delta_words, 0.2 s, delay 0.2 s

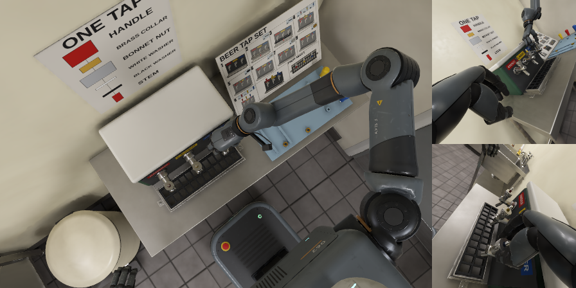R 29 1120 208, 0 100 1, -93 1 -37, 22, tips 16 27 123, 25 65 124, 6 66 124, -13 40 59. L -258 1130 -200, 6 84 53, -6 54 -84, 22, tips 17 -27 123, 25 -66 124, 6 -66 125, -14 -66 121. Base. Camera 2107, 0 98 19, 100 0 0

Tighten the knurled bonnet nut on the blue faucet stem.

R left 2 up 1 away 2 cw 52 tipleft 1 close 15t502520494i499490497m500492497r500501498 L left 1 open 1t500501500i500500500m500500500r500500500 B500500500
